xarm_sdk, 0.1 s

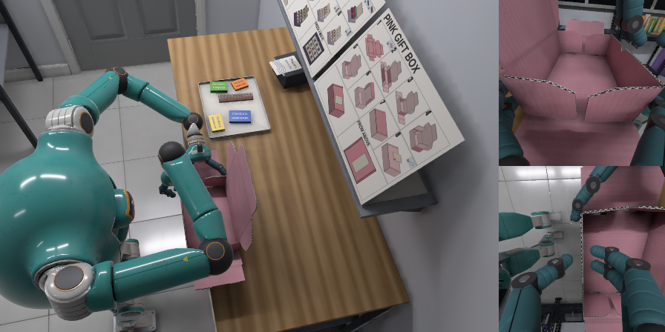R 318 82 932, 1 1 -100, 100 2 1, 23, tips 0 -21 145, 12 19 147, -12 19 147. L 401 130 861, 0 -96 -29, -100 0 2, 126, tips 0 92 134, 12 -94 133, -12 -90 136. Base. Camera 335 -531 2120, 16 49 -86, 98 -21 7
right.set_servo_cartesian([318.2, 82.1, 931.9, 179.7, -0.3, 91.4])
right.set_gripper_position(156)
right.move_thumb(0.0, -20.8, 145.4)
right.move_index(11.5, 19.4, 146.6)
right.move_middle(-11.5, 19.4, 146.5)
left.set_servo_cartesian([400.7, 130.3, 860.8, 176.4, -73.3, -86.3])
left.set_gripper_position(850)
left.move_thumb(0.0, 91.7, 134.2)
left.move_index(11.5, -94.4, 133.4)
left.move_middle(-11.5, -89.7, 136.2)
base.move(0.0, 0.0, 0.0)

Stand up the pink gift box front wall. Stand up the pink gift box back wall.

right.set_servo_cartesian([321.5, 58.1, 947.9, 177.1, -0.9, 101.5])
right.set_gripper_position(159)
right.move_thumb(0.0, -21.7, 145.0)
right.move_index(11.5, 20.0, 146.6)
right.move_middle(-11.5, 19.5, 146.5)
left.set_servo_cartesian([400.7, 129.8, 860.8, 176.5, -73.3, -86.6])
left.move_thumb(0.0, 91.8, 134.5)
left.move_index(11.5, -93.1, 133.9)
left.move_middle(-11.5, -88.5, 137.2)
base.move(-0.1, 0.2, 0.0)
